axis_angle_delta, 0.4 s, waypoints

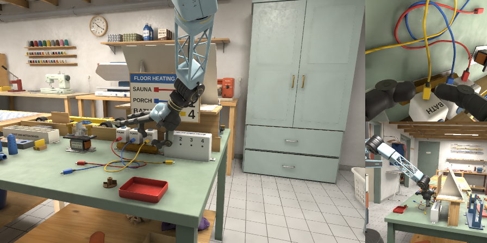R 840 160 85, -8 63 -78, -34 72 61, 26, tips 0 -26 158, 30 117 164, 0 24 160, -30 120 161. Camera 189 -426 334, 82 54 -20, 55 -84 1

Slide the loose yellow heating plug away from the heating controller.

position: -3.4 -3.0 -0.3; rotation: -0.51 -0.28 0.81 40.8; gripper: 2.7; thumb: 0.0 0.0 0.0; index: 0.0 0.8 -0.7; middle: 0.0 0.0 0.0; ring: 0.0 0.4 -0.3
